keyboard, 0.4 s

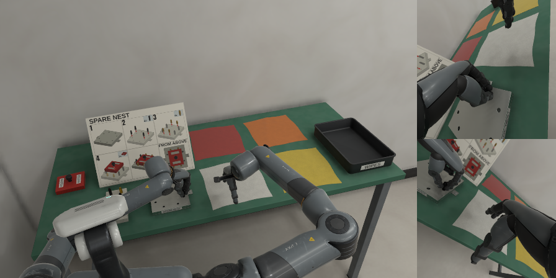R 38 857 887, 0 100 0, -19 0 98, 96, tips 17 -13 122, 29 106 123, 6 107 125, -18 107 121. L -150 913 939, 0 100 0, -52 0 -85, 2, tips 17 -36 123, 24 -54 125, 6 -55 124, -14 -43 56. Base. Camera 1778, -3 58 82, 100 6 0

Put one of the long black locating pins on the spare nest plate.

L> z7 thumb 0 8 2 index 0 -6 1 middle 0 -6 1
